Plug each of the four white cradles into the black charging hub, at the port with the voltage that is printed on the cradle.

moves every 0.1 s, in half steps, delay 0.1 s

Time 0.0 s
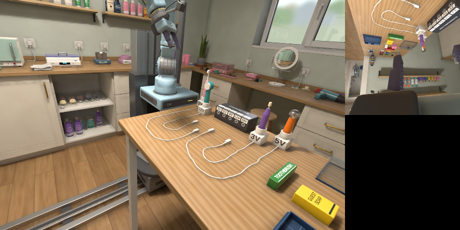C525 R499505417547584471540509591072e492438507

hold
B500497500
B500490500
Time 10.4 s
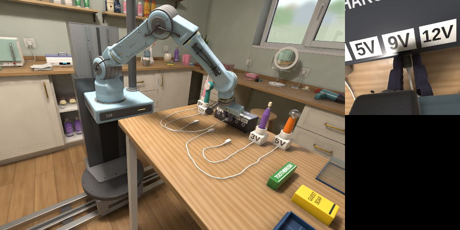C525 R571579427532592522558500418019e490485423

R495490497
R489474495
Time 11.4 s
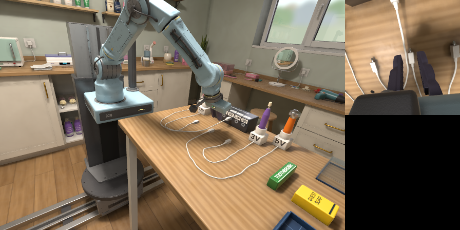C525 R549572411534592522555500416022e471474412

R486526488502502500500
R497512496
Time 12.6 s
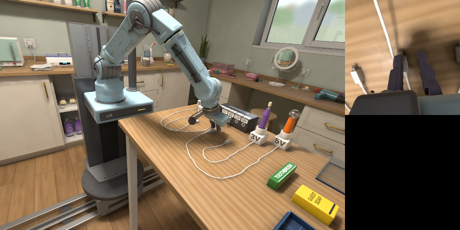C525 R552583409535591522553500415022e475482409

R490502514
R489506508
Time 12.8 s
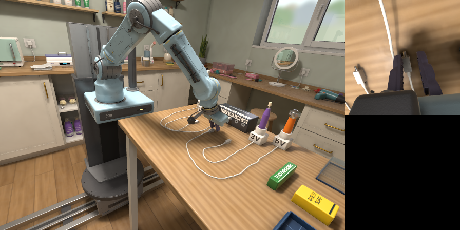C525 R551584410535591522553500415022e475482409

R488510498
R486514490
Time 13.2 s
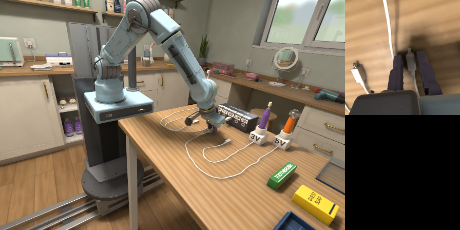C525 R549586409535591522553500415022e474482408

R496506499500500500478
R498504498
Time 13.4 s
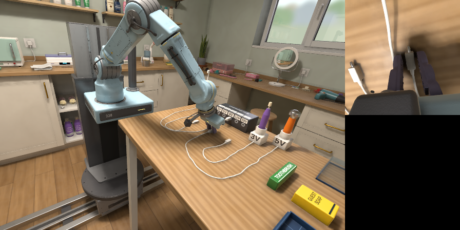C525 R548586409535591522553500415022e473482407

hold
hold
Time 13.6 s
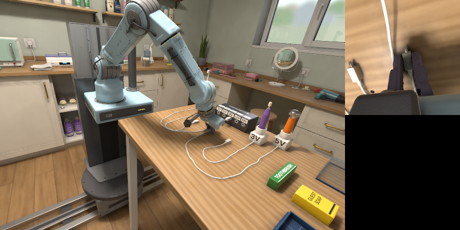C525 R548587409535591522553500415013e473483406

hold
hold
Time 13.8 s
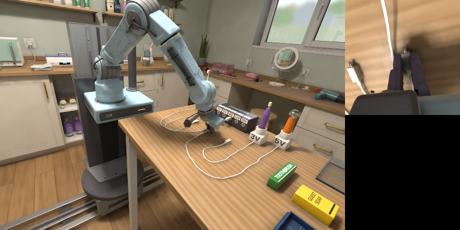C525 R548587409535591522553500415012e473483406

hold
R500500500500500500510
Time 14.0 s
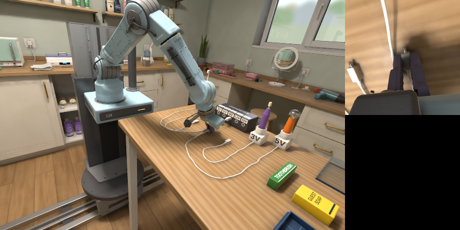C525 R548587409535591522553500415011e473483406

R500500500500500500506
hold
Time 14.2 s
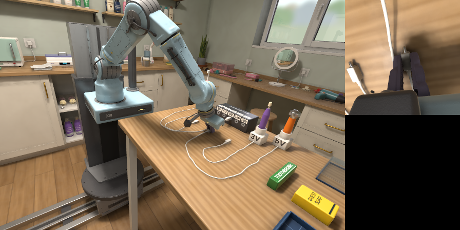C525 R548587409535591522553500415014e473483406

hold
R498500498
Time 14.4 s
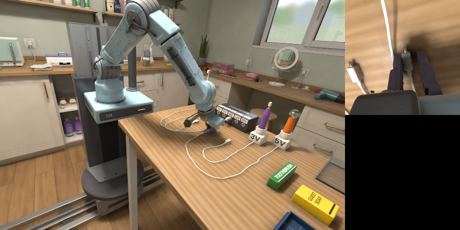C525 R548587409535591522553500415022e473483406

R494500499
R492500499
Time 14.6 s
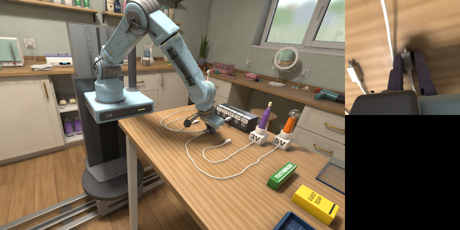C525 R548587409535591522553500415018e473483406

R496500499
hold
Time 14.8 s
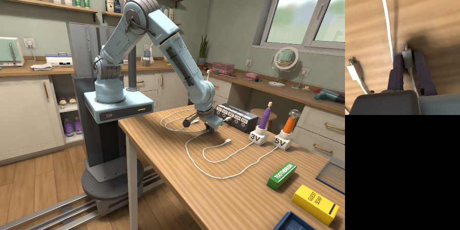C525 R547587409535591522553500415018e473482406

R500500498500500500482
hold
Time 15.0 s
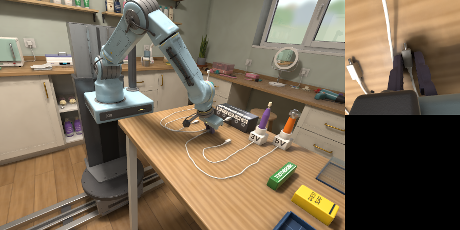C525 R547587409535591522553500415016e473482406

hold
hold
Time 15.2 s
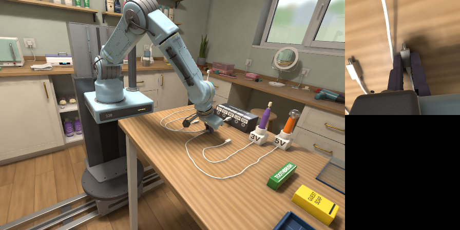C525 R547587408535591522553500415012e472482406

hold
hold
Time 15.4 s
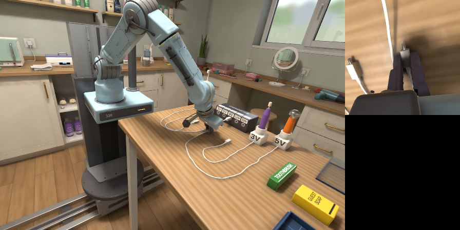C525 R547587408535591522553500415011e472482406

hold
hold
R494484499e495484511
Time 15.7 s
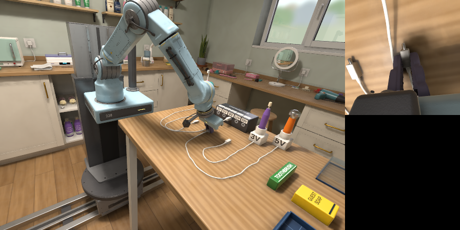C525 R547587408535591522553500415011e472482406

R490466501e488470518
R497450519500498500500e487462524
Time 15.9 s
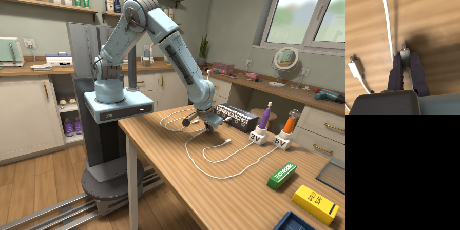C525 R546584408535591522553500415011e472481407

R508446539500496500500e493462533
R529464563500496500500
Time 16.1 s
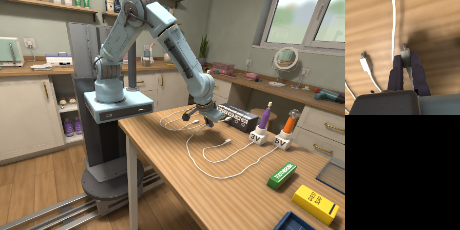C525 R546579411535591522553500415012e471477409

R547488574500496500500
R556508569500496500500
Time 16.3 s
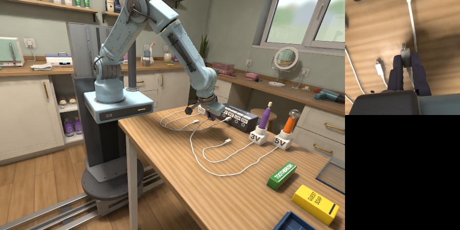C525 R550576418535591522555500416013e472474414

R553516559
R544518540500498500500
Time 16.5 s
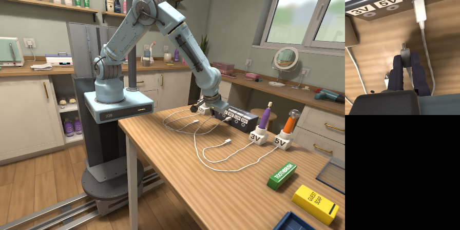C525 R556577426535591523556500417012e477475418

R532516526
R516510514502498500500
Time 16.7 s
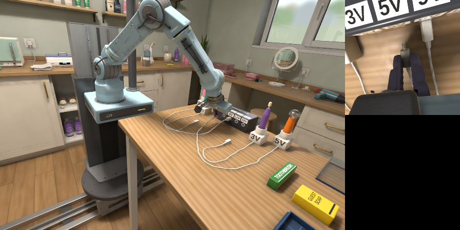C525 R560579429534591523556500417011e482477421

hold
hold
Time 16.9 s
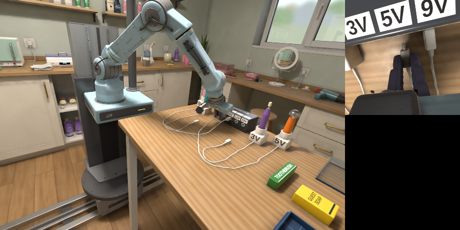C525 R562580431534591524557500418011e484479422

R507498505
R513498508498498500500
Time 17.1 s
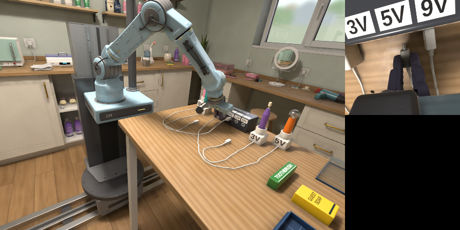C525 R562579431534591524557500418011e484479421

R514500510
R511500508
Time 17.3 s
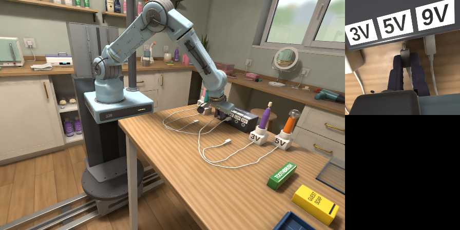C525 R563579432534591524558500418011e485479422

R513500506
R516500510
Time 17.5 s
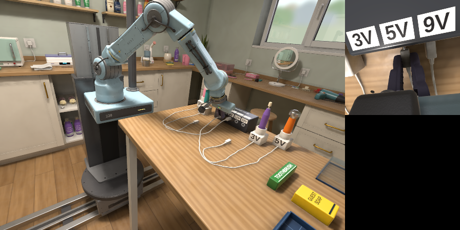C525 R564579432534591524558500418011e486480423

R520500513
R522500515
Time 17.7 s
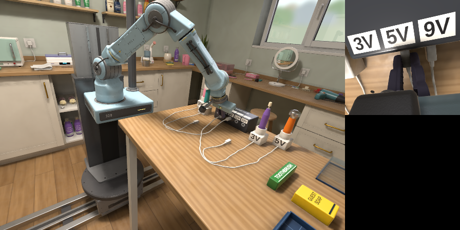C525 R565579433533591524558500418011e487480424

R518500512
hold
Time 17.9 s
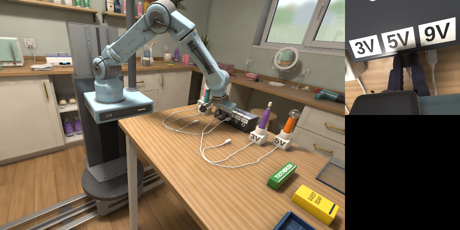C525 R566579434533591523557500418011e487480425

R507500503
R500500498
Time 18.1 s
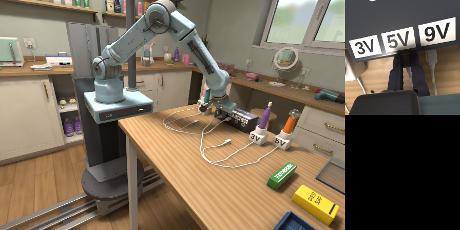C525 R566579434533591523557500418011e487480425

R498500498
hold
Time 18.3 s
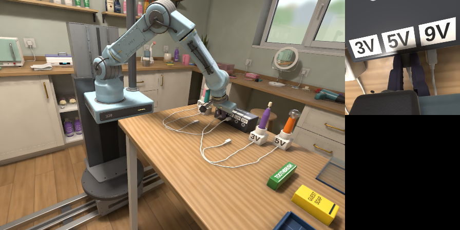C525 R566579434534591523558499418011e487480425

hold
R500500500502500500510
hold
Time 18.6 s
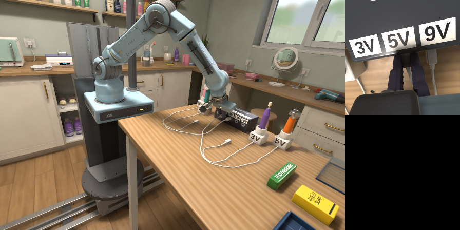C525 R566579434534591523558499418011e487480424

R500500498500500500500
hold
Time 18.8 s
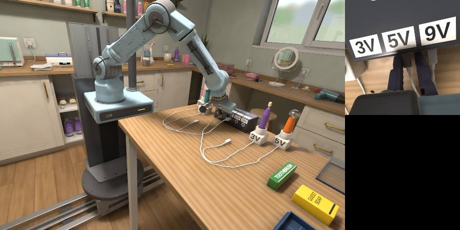C525 R566579434534591524558500418022e487480424

R495490497
R489474493
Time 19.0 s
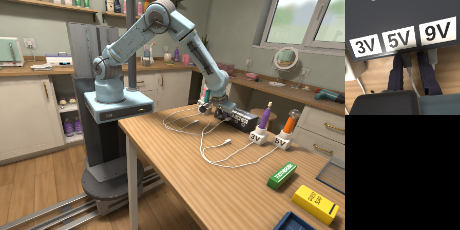C525 R566579434534591524558500418022e487480424

R477462491
R462462487
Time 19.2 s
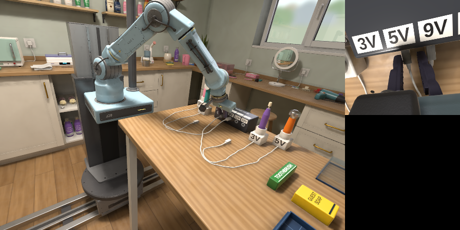C525 R565577433534591524558500418022e485478424

R443470482498502502500
R425484480
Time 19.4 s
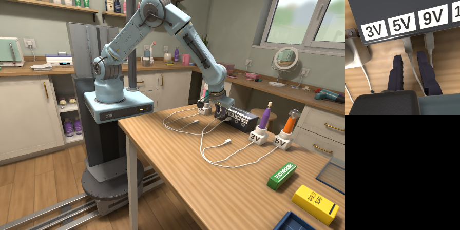C525 R561572432534591524557500418022e481474423

R414496480498500502500
R410504478498500502500
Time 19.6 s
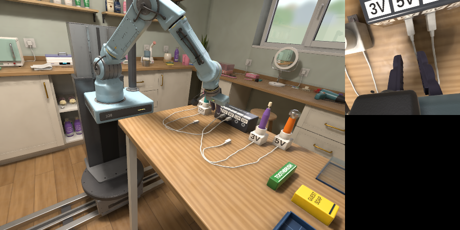C525 R553571430534591523557500418022e475470423

R417512484498502502500
R428520488498502502500
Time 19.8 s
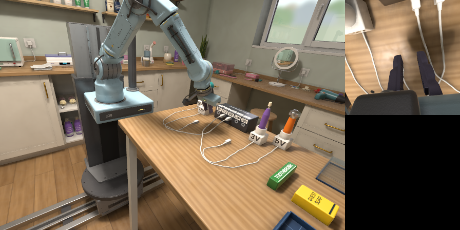C525 R543571427533592522557499418022e469466420

R446526491
R467528497500500502500
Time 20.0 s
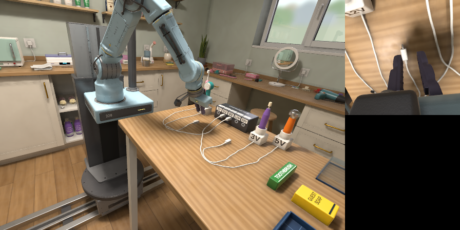C525 R534573426533592521556499417022e465465419

R486522500
R496510501498500502500
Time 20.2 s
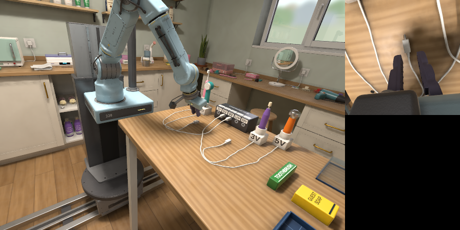C525 R530576425532592521556499417022e463465417

R500502500
hold
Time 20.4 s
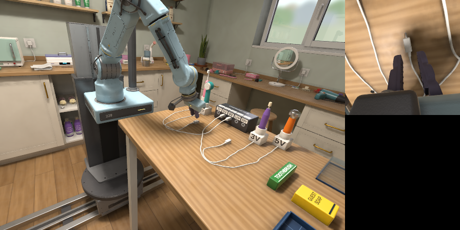C525 R530577425532593521556499417022e464466417

hold
hold
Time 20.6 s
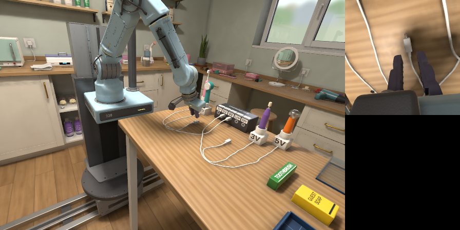C525 R530577425531593520556499417022e464466417

R505520503502502500500
R511538505
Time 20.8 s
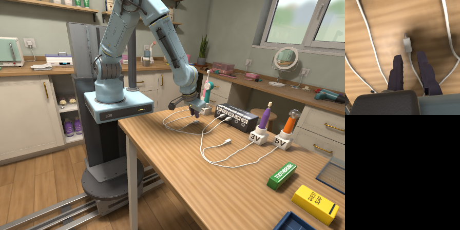C525 R530578426531593520556499417022e464466417

R513540506
R511534508
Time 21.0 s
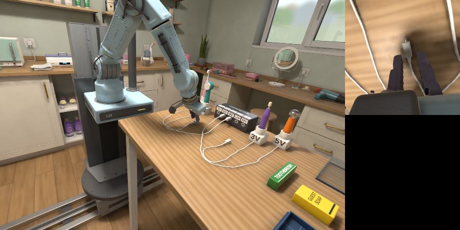C525 R531583426532593521555500416022e467469415

R507522507
R504512501500500500478
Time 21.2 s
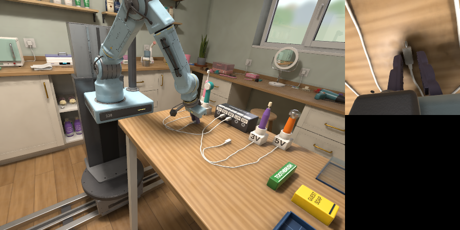C525 R533586427532593521555500417022e470471415

hold
R500502500
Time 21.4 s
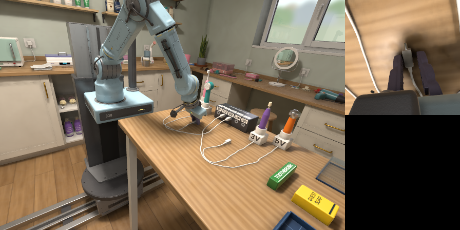C525 R533587427532593521555500417020e471472414

hold
hold
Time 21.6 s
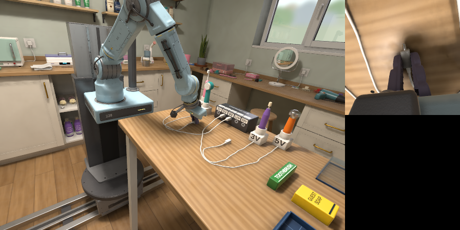C525 R533587427532593521555500417012e471473414

hold
hold
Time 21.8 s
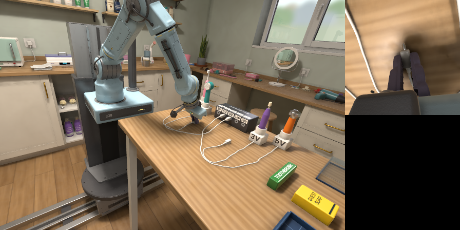C525 R533587427532593521555500417012e471473414

R501484494
R504468483
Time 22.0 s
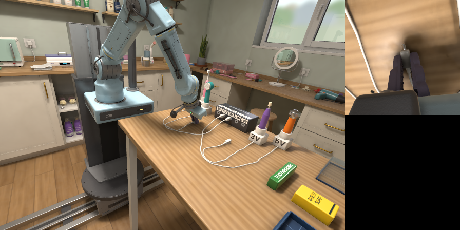C525 R533587427531593521555500417011e471473414

R522458469
R547458459500498500500
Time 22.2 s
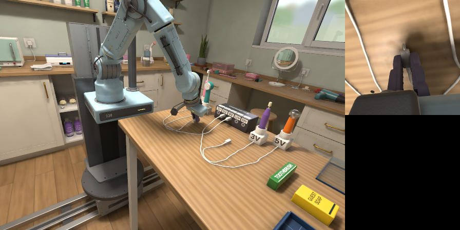C525 R534582425532593521555500416011e469471415

R570468456e523514507
R585480458e541528506
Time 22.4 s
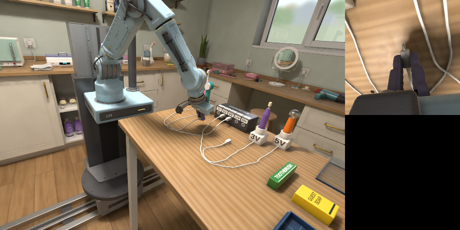C525 R540578420531593521556500417011e469470415

R594492464
R593500475500498500500
